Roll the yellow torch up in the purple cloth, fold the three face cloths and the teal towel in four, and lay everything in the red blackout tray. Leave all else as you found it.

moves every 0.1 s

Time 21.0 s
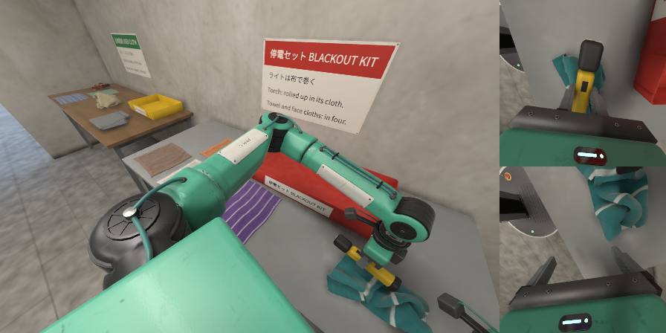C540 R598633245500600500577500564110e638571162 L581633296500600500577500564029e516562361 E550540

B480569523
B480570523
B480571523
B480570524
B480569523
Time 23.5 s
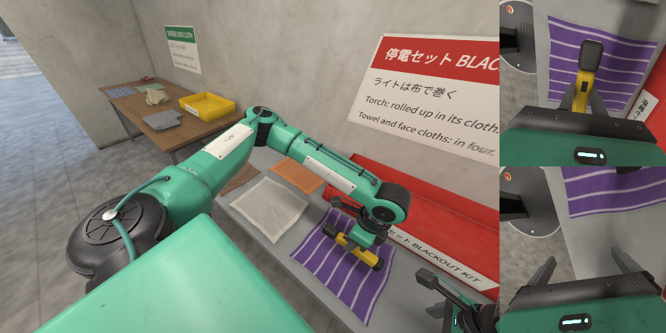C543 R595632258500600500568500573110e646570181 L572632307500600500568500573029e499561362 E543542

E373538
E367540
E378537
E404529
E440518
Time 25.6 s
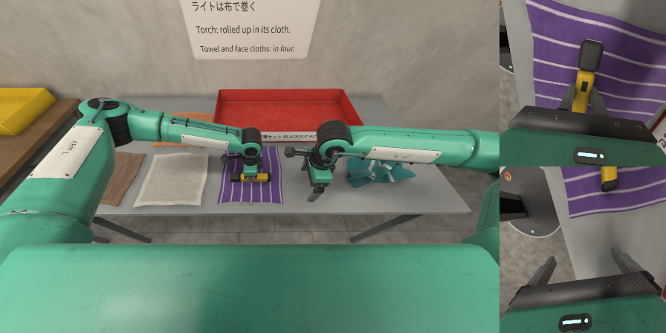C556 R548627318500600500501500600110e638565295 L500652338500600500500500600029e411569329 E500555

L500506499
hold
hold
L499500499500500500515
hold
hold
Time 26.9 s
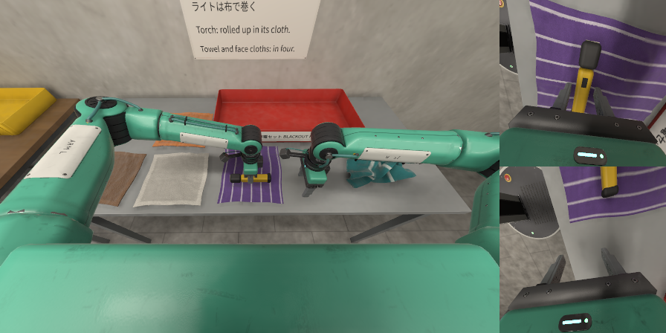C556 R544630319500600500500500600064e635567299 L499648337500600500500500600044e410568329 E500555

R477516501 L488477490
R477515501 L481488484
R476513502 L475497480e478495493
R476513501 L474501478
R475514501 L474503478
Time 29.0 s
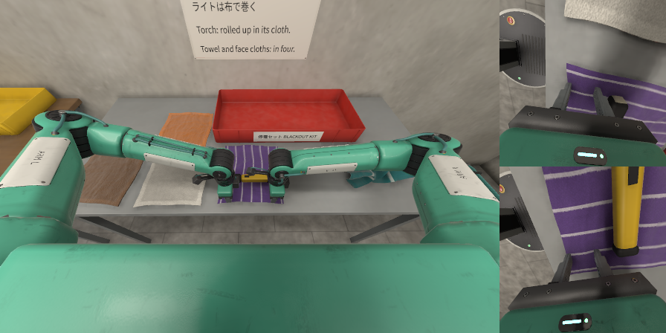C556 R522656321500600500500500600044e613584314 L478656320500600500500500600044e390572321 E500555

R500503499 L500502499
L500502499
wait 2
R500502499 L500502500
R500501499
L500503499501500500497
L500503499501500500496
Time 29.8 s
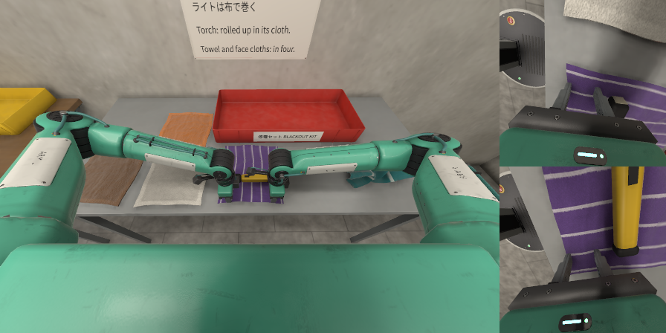C556 R522656321500600500500500600044e613584314 L478656320500600500500500600042e390572321 E500555

hold
L499503500500500500503
hold
hold
R500501499500499500497 L500503500501500500497
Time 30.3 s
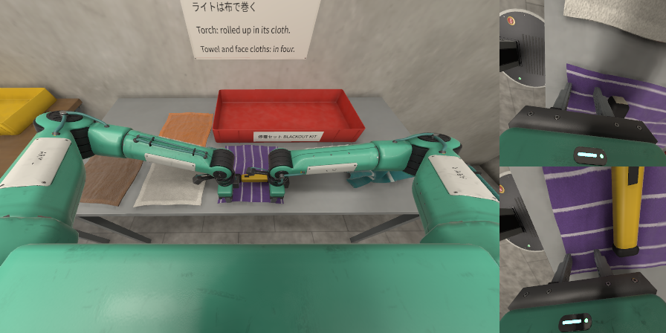C556 R522656321500600500500500600044e613584314 L478656320500600499500501600043e390572321 E500555

hold
R500501499500500500497
L499503499501500500497
R501501499500500500497
L499503500501499500497
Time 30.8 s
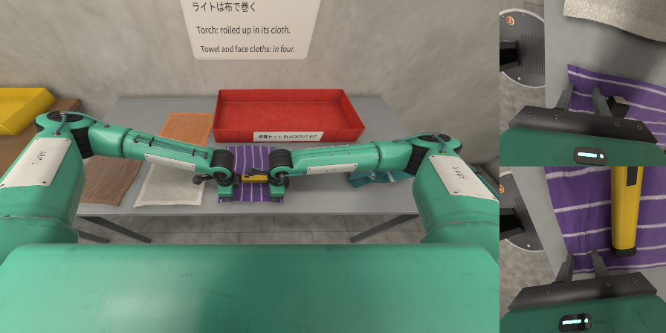C556 R522656321500600500499500600035e613584314 L478656320500600500500500600038e390572321 E500555

R500501499500500500497
L499503500500500500497
R500501500500500500497
L499503500501500500497
R500501499500500500497
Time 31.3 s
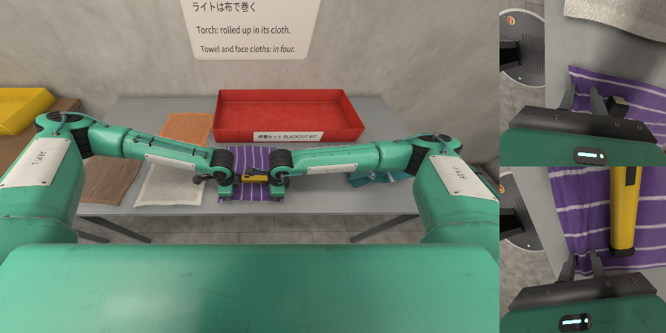C556 R522656321500600500499500600029e613584314 L478656320501600500500500600029e390572321 E500555

L499503499501500500497
R500501499500500500497
L500503500500500500497
R500501499500500500497
L499503500501500500497
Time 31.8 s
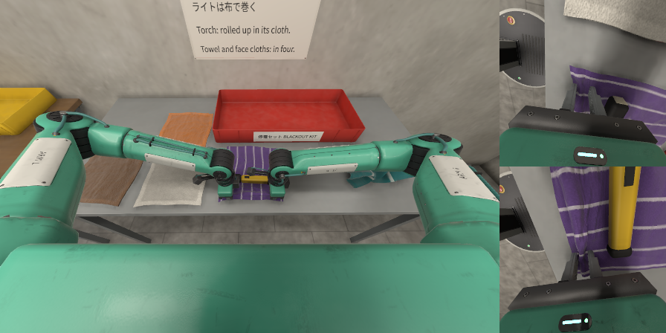C556 R522656321500600500500500600021e613584314 L478656320501600499500501600024e390572321 E500555

R500501499500500500497
L499503499500500500497
R500501500500500499497 Le503497502
L499503500500500501497
R500501499500500500497
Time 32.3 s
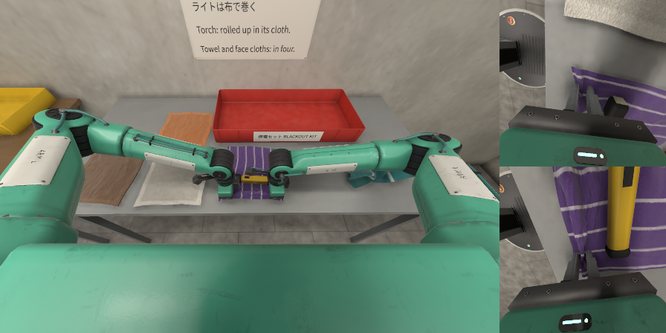C556 R522655321500600500500500600015e613584314 L478656320500600499500501600015e390571322 E500555

L500503500501500500497
R500501499500500500497
L499503499501500500497
hold
L500503500500500500497
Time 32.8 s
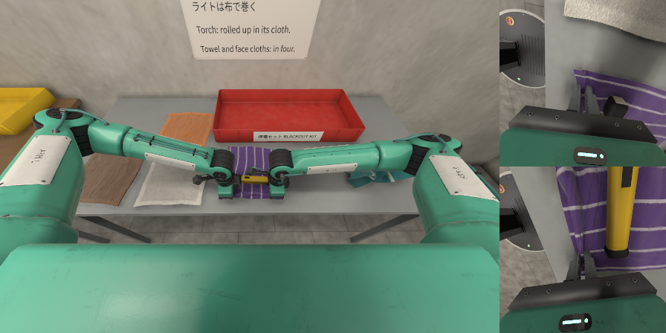C556 R522655321500600500500500600009e613584314 L478656320500600500500500600009e391571322 E500555

hold
L499503500500499500497
hold
hold
hold
hold
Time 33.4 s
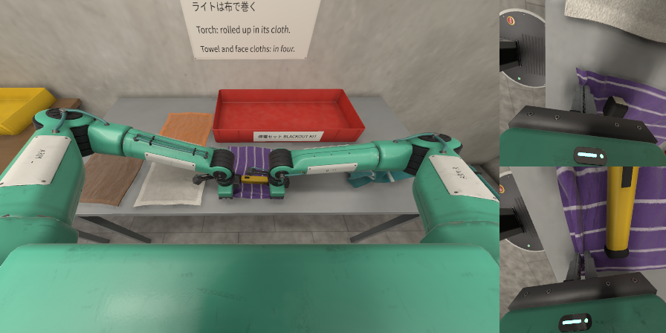C556 R522655321500600500500500600009e613584314 L478656320500600500499500600002e390571322 E500555

R500499497500500500497 L500500498501500500504
R500496495 L500497495
R501495491500500500497 L500495489500500500500
R501495487 L500495485
R500497484 L500496483
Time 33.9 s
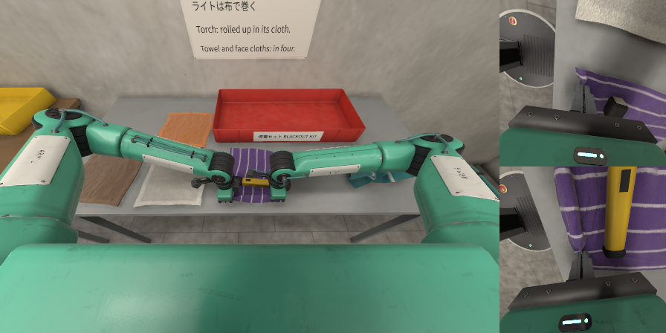C556 R522654317500600500500500600002e614583313 L478655315500600500499500600002e390571321 E500555

R500498484500500500504 L499498483
R500498484 L500499483
R500498485 L500498483
R500496487499500499500 L500495485499500500500
R500493490498500499500 L500492489498500500500
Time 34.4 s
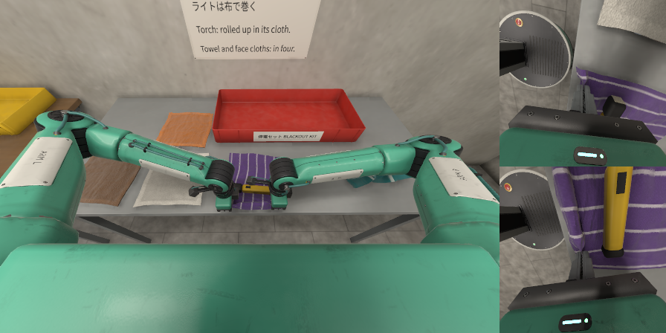C556 R522653310500600499500501600002e614585313 L478653308500600499499501600002e390572321 E500555

R500490497497500500500 L500489496497500500500
R500488503495500500500 L500486503496500500500
R500488506494500500500 L500486507495500500500
R500489508494500500500 L500487508495500500500
R500491509494500500500 L500488509494500500500
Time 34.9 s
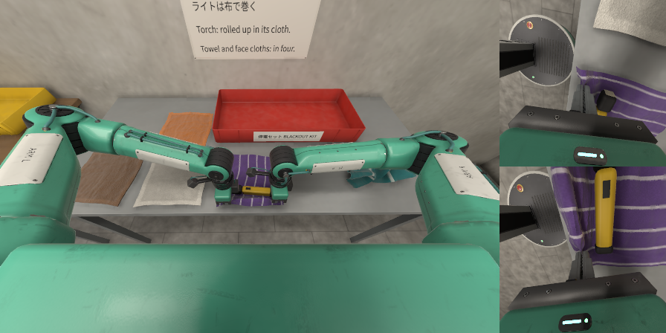C556 R522647312500600491500509600002e614582313 L478647310500600492499508600002e389568321 E500555

R500492509494500500500 L499489511494500500500
R500493510494500500500 L499492512494500500500
R500494511493500500500 L500494513494500500500
R500496511493500500500e496495504 L500495513493500500500
R500497511493500500500 L500496513493500500500
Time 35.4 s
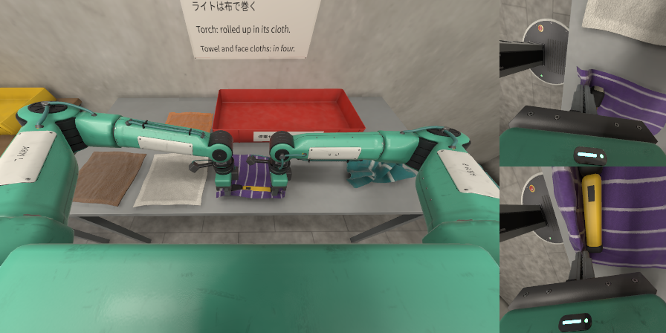C556 R522644318500598478500522598002e613579315 L478643317500598479499521598002e388566321 E500555

R500498510492500500500 L499498513492500500500
R500499508492500500500 L499501512491500500500
R500500507493500500500 L500503511492500500500
R500500505493500500500 L500503509493500500500
R500499504495500500500 L500502507494500500500e504502502
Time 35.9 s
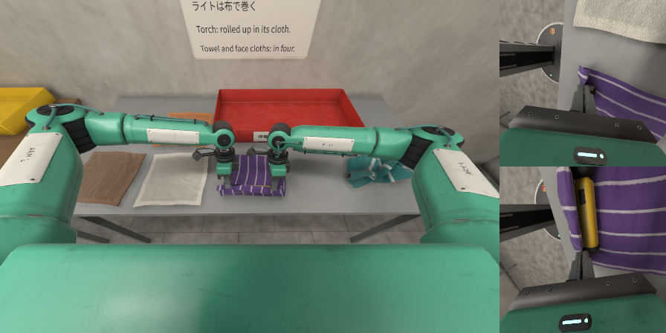C556 R522644322500594465499535594002e611580316 L478644323500594465499535594002e390568321 E500555

R500499502497500499500 L500501504496500500500e505502502
R500499501498500499500 L500501502e502501501
Le502501501
L499499499500500500500
hold
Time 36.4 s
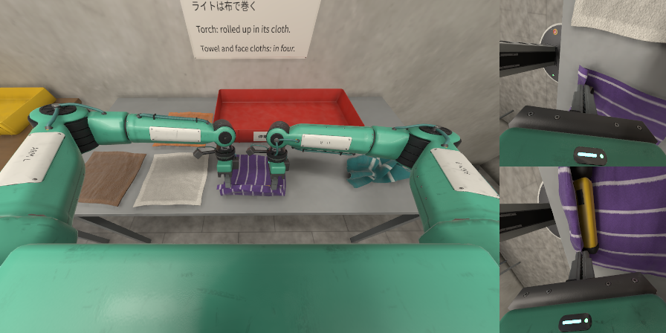C556 R522644323501593462500538593002e610580316 L478644324500593463499537593002e391568322 E500555

hold
hold
R501500499
hold
R501500499
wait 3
R500499501499500500500 L500500502498500500500
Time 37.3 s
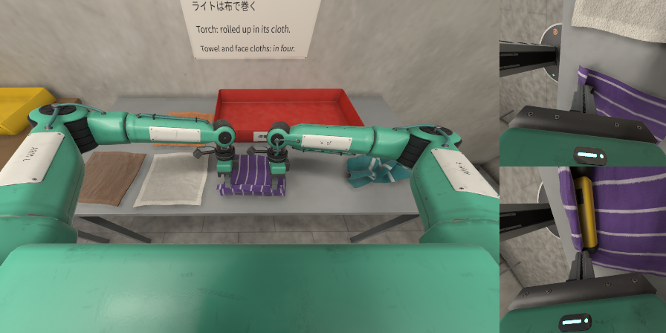C556 R522644323500593462500538593002e610580316 L478644324501593463499537593002e391568322 E500555

R500499504498500500500 L500500504497500500500
R500499508497500500500 L500500507497500500500
R500499510496500500500 L500499509496500500500
R500499510495500500500 L499499509495501500500
R500499510495500500500 L499500509495500500500
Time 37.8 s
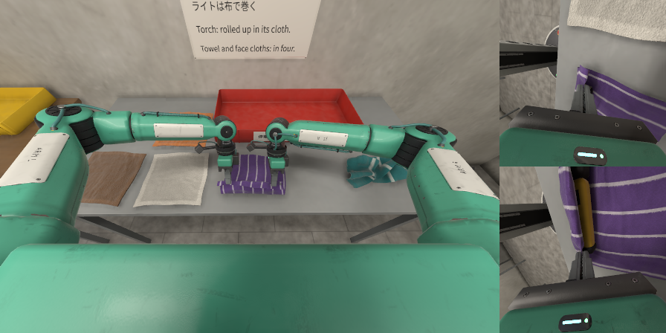C556 R522644327500590457500543590002e608580317 L478644328500590456500544590002e393570323 E500555

R500499510496500500500 L500501510496500500500
R500500510497500500500 L500500510497500500500
R501501511497500500500 L500500510497500500500
R500501511497500500500 L500501510497500500500
R500501510 L499502510
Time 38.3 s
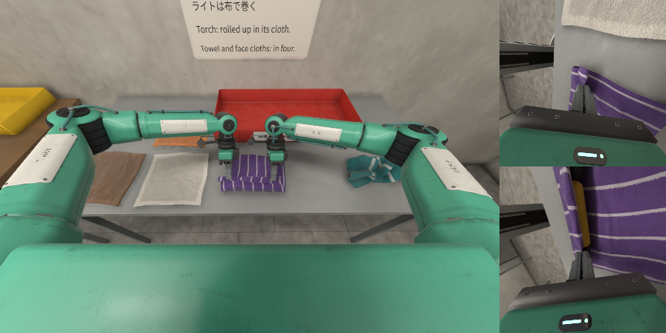C556 R522645333500587451500549587002e604581319 L478645334501587450500550587002e396571324 E500555

R500501510498500500500 L499502510498500500500
R500501510498500500500 L499501508498500500500
R500502509498500499500 L500501507498500501500
R500501506498499499500 L500501506e508500503
R500500504 L500500504499500500500e507499503
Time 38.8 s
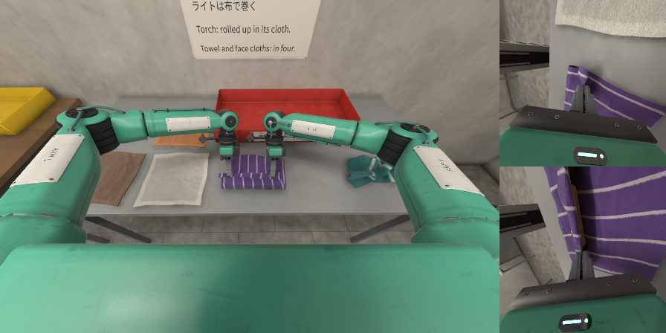C556 R522646338501585447500553585002e601582320 L478647339500585448499552585002e400573325 E500555

L499499502
hold
hold
hold
R502502500499500500500 L502502500499500500500
R504504500498500500500 L503504500498500500500
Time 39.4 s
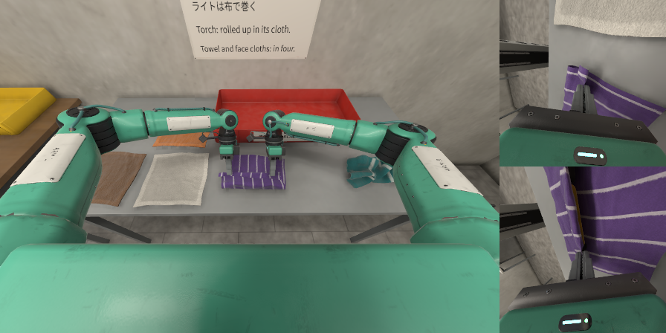C556 R522646339501585447499553585002e600582321 L478647340501585447499553585002e400573325 E500555

R504505500498500500500 L504505500497500500500
R504504501498500500500 L504504500
R504504500497500500500 L503504500498500500500
R504504500 L502503500498500500500
R502503500499500500500 L502502500
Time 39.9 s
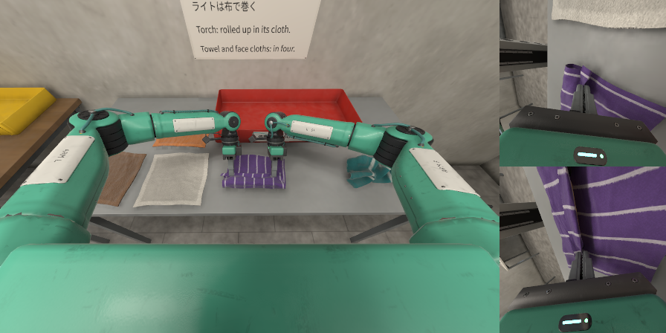C556 R524649340500582443499557582002e600584320 L480649340501582443500557582002e403575326 E500555

hold
R501501498
hold
R500500498500500500522 L499499499500501500522
hold
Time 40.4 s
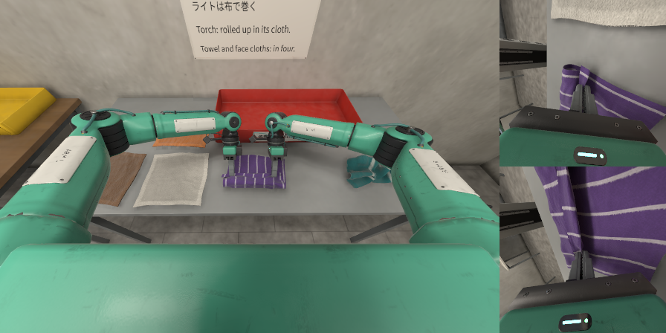C556 R524649340500582443499557582008e600584320 L480650340501582443500557582014e404576326 E500555

L500499499500500500500
hold
hold
hold
hold
hold
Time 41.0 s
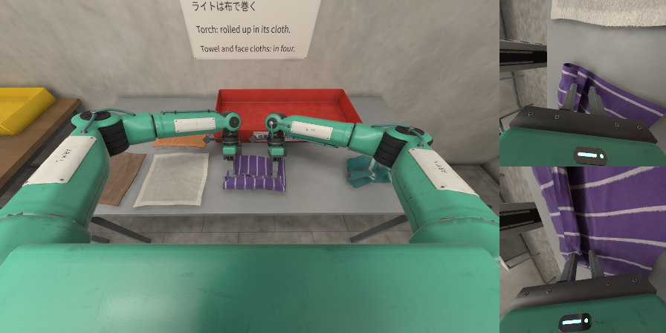C556 R524649340500582442499558582024e600584320 L480650340501582443500557582024e404576326 E500555

R500499503 L500500503
R500499508 L500500507
R500500513 L500500512
R500500516 L499499515
R500497516502500500500 L499497516502500500500
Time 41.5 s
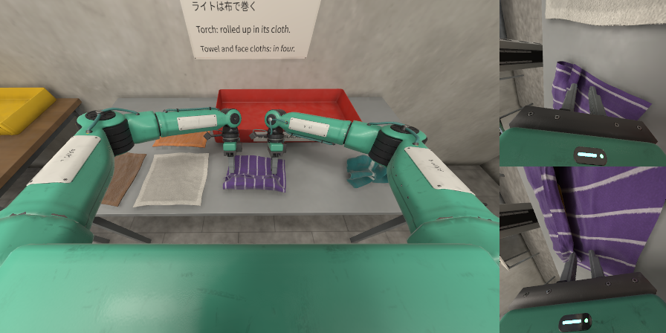C556 R524649345500582442499558582024e597584321 L480650345501582443500557582024e406576326 E500555

R500493515504500500500 L500493514504500500500
R499489511507500500500 L500488510507500500500
R500485507508500500500 L500484507508500500500e498485503
R500484505508500500500 L500484505508500500500
R500485504508500500500 L500486503507500500500
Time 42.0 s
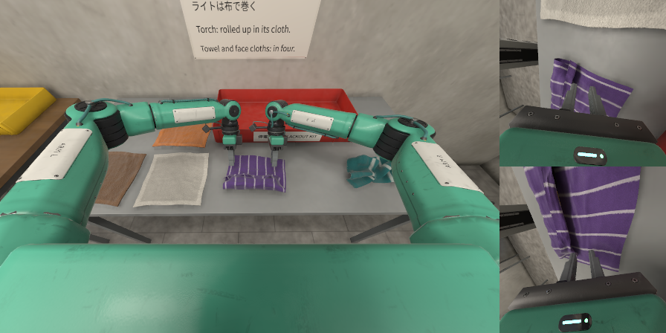C556 R524643351500588453499547588024e598579322 L480644351501588453500547588024e405570327 E500555

R500489503506500500500 L500489502506500500500
R500491502504500500500 L499491502504500500500
hold
R500498499501500500500 L500498500501500500500
hold
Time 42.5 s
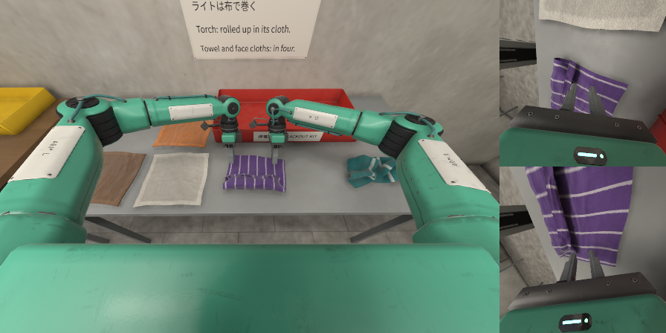C556 R524640352500591458499542591024e600577322 L480641352501591458500542591024e403567327 E500555

R500499499
R500499499500500500540
R499498497501496501540 L497498498502500499500
R499498494503492503540 L494497498503499498500
R498496491504488504524 L489495498505499497500
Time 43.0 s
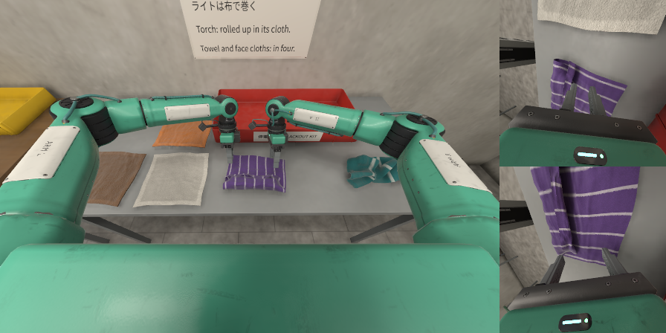C556 R524640351501592460491540591080e601576322 L479640352503592460500540592024e401567326 E500555

R497495489505485505500 L487494498506499496500
R497495489506483506500 L486493498507499495500
R497496489506483506500 L487493498507499495500
R497496490505483505500e504495499 L487493498507499495500
R497495489505483505500 L487494498507499495500
